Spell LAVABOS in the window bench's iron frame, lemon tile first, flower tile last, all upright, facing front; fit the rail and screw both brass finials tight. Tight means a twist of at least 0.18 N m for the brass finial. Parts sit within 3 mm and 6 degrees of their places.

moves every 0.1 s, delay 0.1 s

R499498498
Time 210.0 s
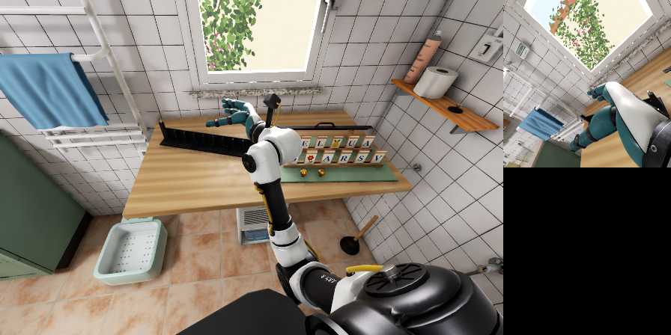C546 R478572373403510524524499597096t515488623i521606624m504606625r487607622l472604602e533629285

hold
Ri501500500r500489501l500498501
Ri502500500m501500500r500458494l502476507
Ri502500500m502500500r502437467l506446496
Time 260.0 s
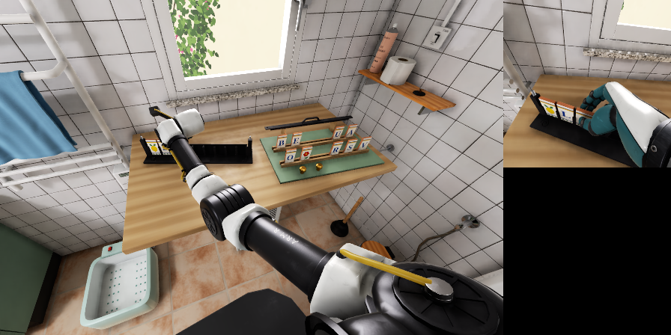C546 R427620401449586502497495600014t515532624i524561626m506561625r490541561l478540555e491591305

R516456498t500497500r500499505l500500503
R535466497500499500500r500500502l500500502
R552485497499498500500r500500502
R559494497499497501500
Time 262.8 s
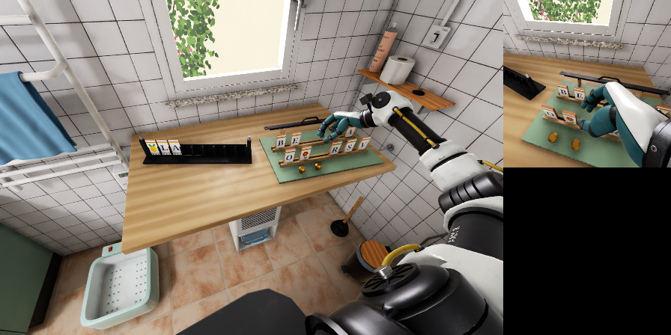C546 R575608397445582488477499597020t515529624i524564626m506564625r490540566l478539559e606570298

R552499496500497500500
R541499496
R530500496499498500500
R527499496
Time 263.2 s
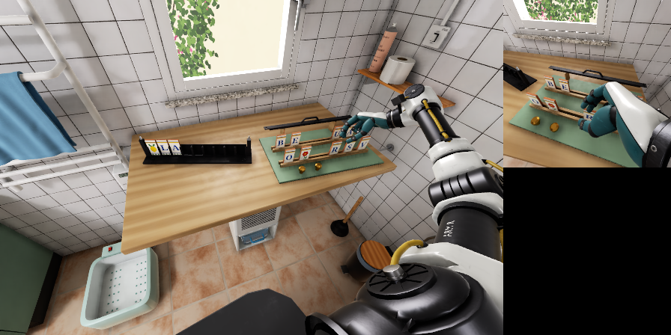C546 R593608396445582486475499597020t515529624i524564626m506564625r490540566l478539559e601572304

R521499496499499500500
R511499496
hold
hold
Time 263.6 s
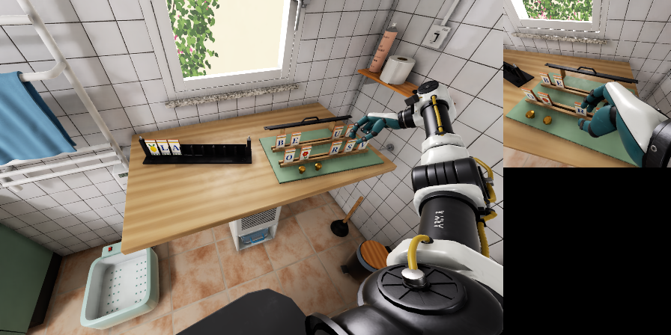C546 R599608396445582485474500596020t515529624i524564626m506564625r490540566l478539559e596571309

hold
R498497497500500500500
hold
B500498500
B501492500
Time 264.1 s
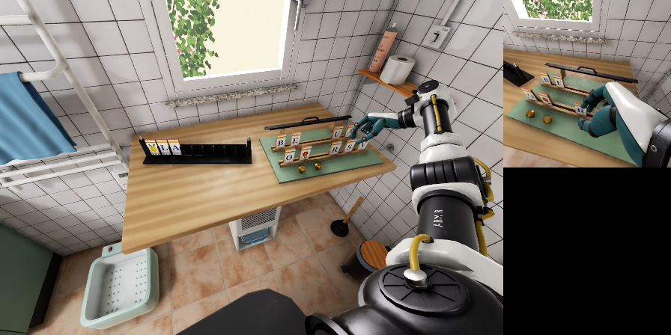C546 R599608396445582485474500596020t515529624i524564626m506564625r490540566l478539559e595571310

B502482500
R500500498 B502472500
B503463500
B503458501
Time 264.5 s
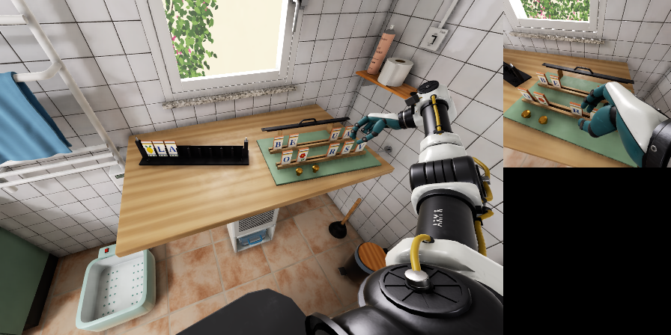C546 R600608396445582485474500596020t515529624i524564626m506564625r490540566l478539559e598571312

B504457501
B504458501
B503462500
B502470500
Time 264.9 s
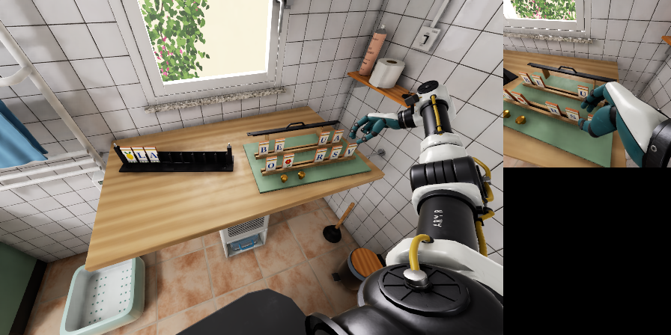C546 R599608396444582485474500596020t515529624i524564626m506564625r490540566l478539559e597571310

B502480500
B501491500
hold
hold
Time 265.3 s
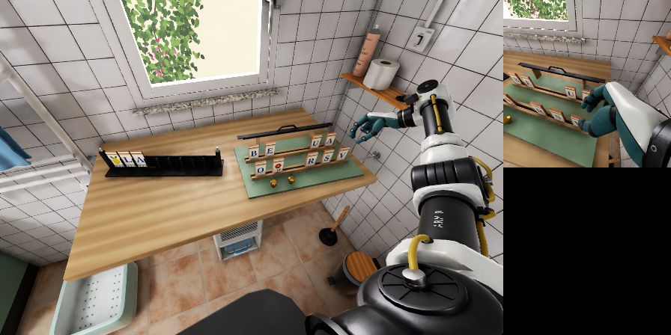C546 R598608396445582484473500596020t515529624i524564626m506564625r490540566l478539559e594571308

hold
hold
R500500497
hold
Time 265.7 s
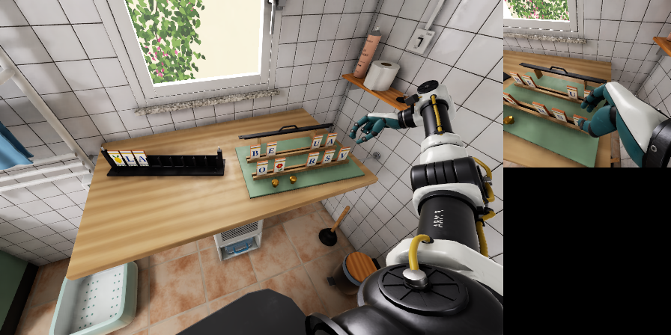C546 R599608396445582485474500596020t515529624i524564626m506564625r490540566l478539559e596571310

R498497497
hold
hold
hold
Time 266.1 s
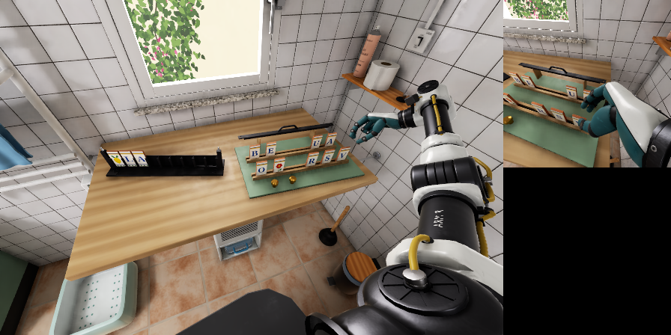C546 R599608396445582485474500596020t515529624i524564626m506564625r490540566l478539559e596571310

R491509498
R484520499
R484526499
R490523498t500505500i500494500m500495500
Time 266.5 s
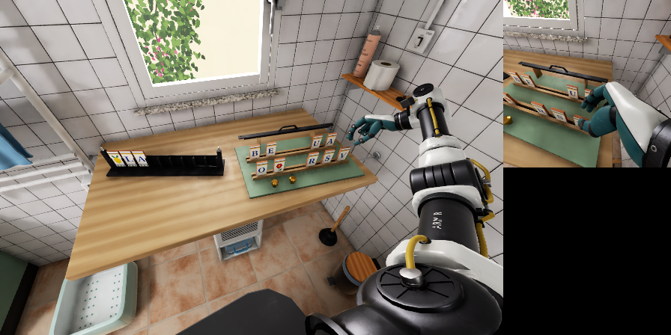C546 R596613397445582484473500596020t515529624i524564626m506564625r490540566l478539559e596574308

R495521498
R497520497t500505500i500494500m500495500
R498512497t500505500i500493500m500495500
Rt500504500i500494500m500495500
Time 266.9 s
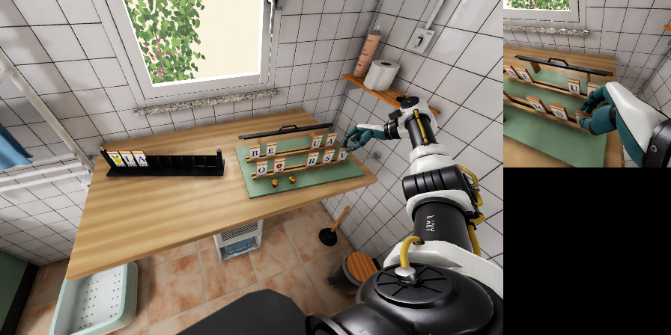C546 R594622397445582485474500596009t515534624i524558626m506559625r490540566l478539559e594577309

R498498497t500504500i500493499m500495500
Rt500500499i500498499m500495500
Rt500505499i499496499m500498499
Rt501511496i498495498m500497497r500500498l501500499
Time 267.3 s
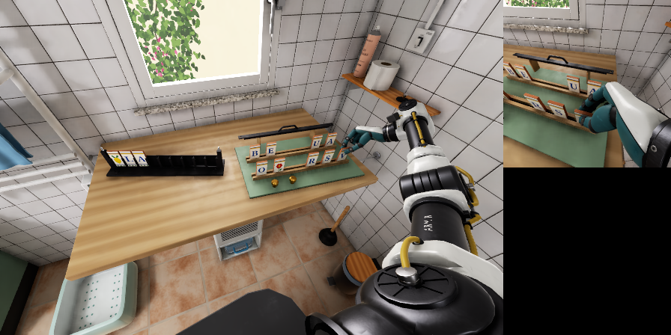C546 R594623397445582485474500596004t515534625i524554626m506554626r490540566l478539559e594577309

Rt502517494i498492497m500496496r500500497l501500497
Rt502517494m500494497
Rt501515495i498491497r500500497l501500497
R498497496r500500497
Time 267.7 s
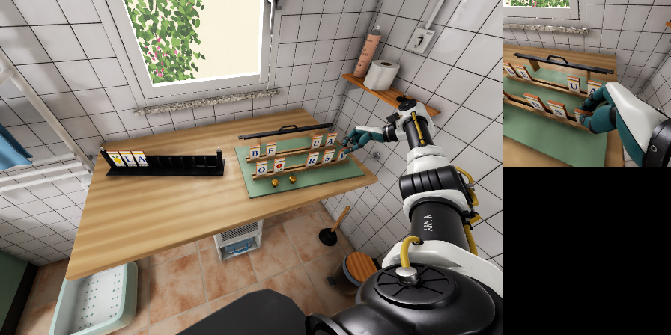C546 R594623397445582485474500596002t515537624i524554626m507555625r490540563l479539557e594577309

Rl500500498
R498497496r500500497l500500498
hold
Rt502515495r500501497l500501498
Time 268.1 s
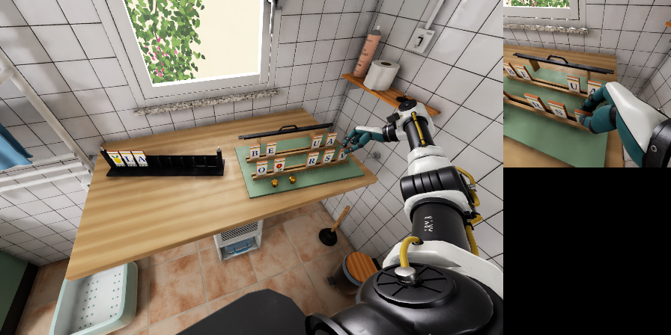C546 R594623397445582485474500596002t515537624i524553626m507554625r490540560l479540554e594577309

hold
R498485496
R498465496r500501499l500501499
R499446496
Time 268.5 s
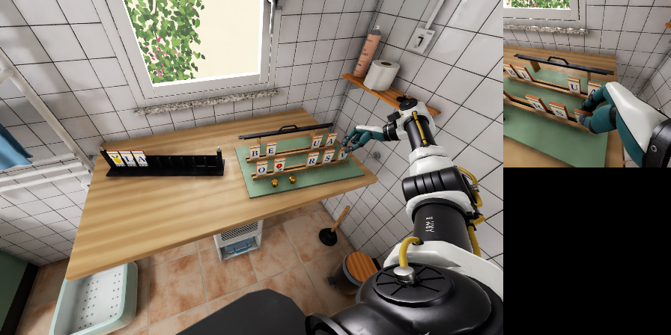C546 R594618397445582485474500596002t515537624i524553626m507555625r490541557l478541552e596576307

R498439496
R490443497500501500500r500501499l500501499
R474454497500502500500
R458469497500503500500
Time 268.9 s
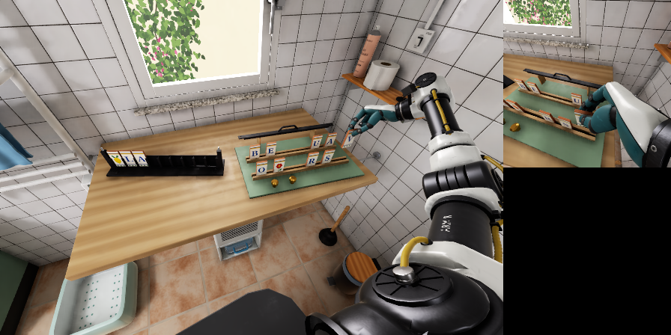C546 R591597397445582485475500597002t515537624i524553626m507555625r490542556l478542551e602569304

R447485497500503500500
R441495497500504501500
R439499497501504501500
R440499497501505501500
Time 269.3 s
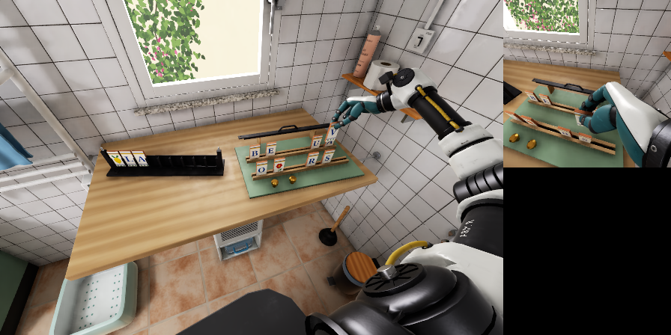C546 R570594396444582488479501598002t515537624i524553626m507555625r490542556l478542551e608562298

R440499498500504500500
R440499498500504501500
R439499499500504501500
R441498499501505500500
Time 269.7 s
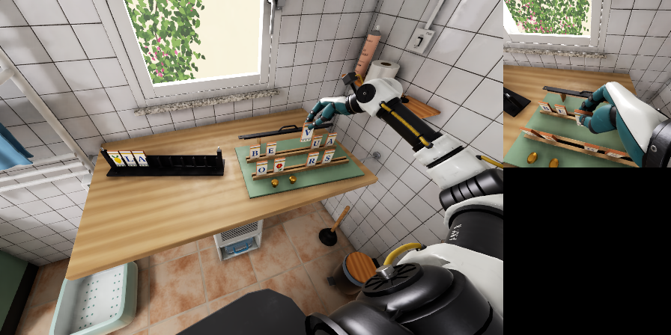C546 R547594395443582491485501599002t515537624i524553626m507555625r490542556l478542551e603574300

R439498499501505500500
R440498499501505500500
R440498498500504500500
R441498498500504500500
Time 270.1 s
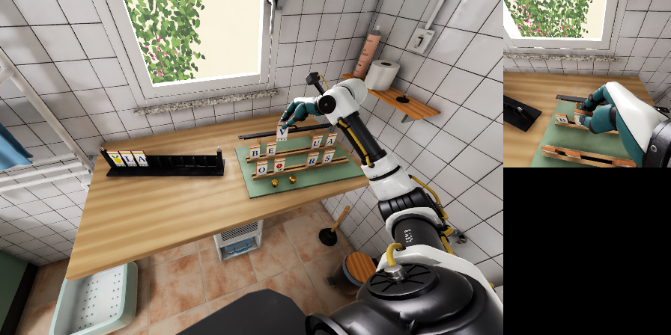C546 R525594395443582495491500600002t515537624i524553626m507555625r490542556l478542551e582596308

R441498498500504500500
R441498498500505500500
R441498498500504500500
R440498498500504500500
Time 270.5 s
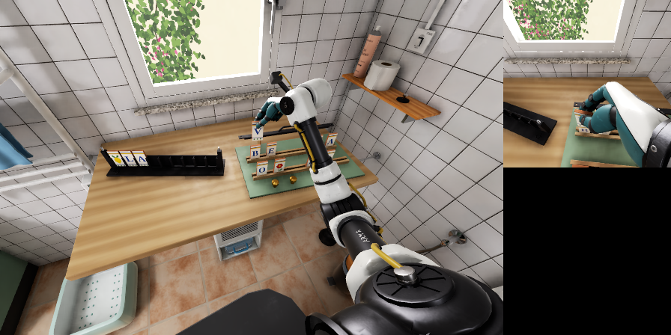C546 R502594395442582498497500600002t515537624i524553626m507555625r490542556l478542551e552607313

R441499498500504499500
R441498498501504499500
R441498498501505499500
R440498498501505500500
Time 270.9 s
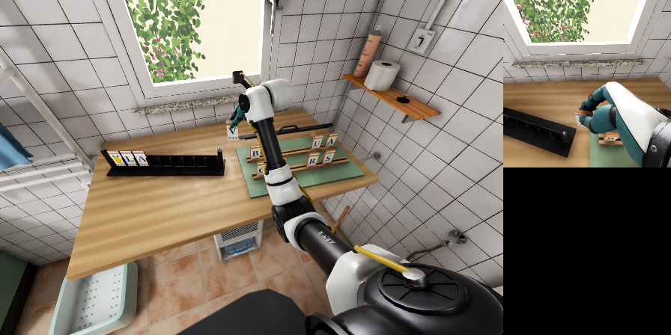C546 R480594394443582501502500600002t515537624i524553626m507555625r490542556l478542551e523608310

R440499497500505500500t503515495r499501499
R441498498500504500500
R441498498500504500500
R441498498501504500500
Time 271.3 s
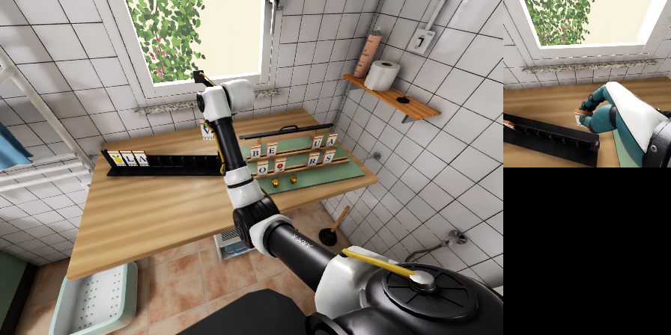C546 R458594394443582504508501600002t515537624i524553626m507555625r489543556l478542551e502602305

R441498498501505500500
R453498498
R473498498
hold
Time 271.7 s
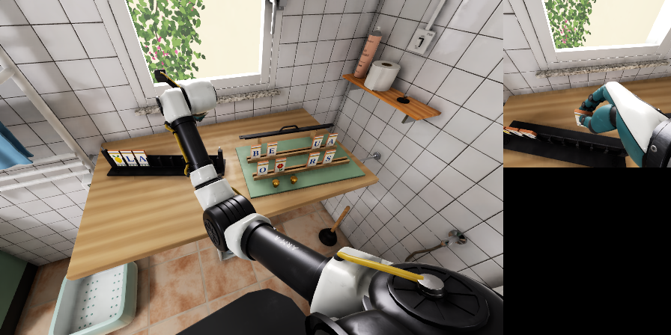C546 R440594394443582507512500599002t516537624i524553626m507555625r489543556l478542551e491596301

hold
hold
R500498498
hold
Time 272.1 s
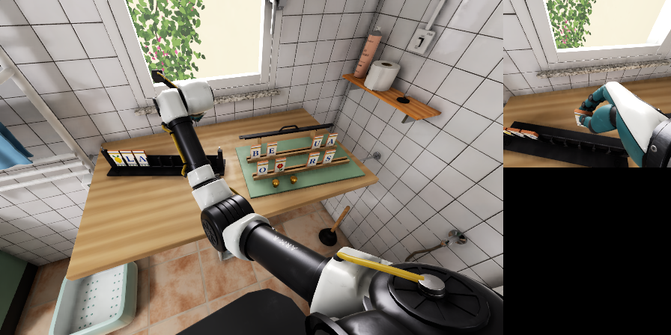C546 R440594394443582507512500599002t515537624i524553626m507555625r489543556l478542551e491596301

B500501505
B499504519
B498508537
B498511549
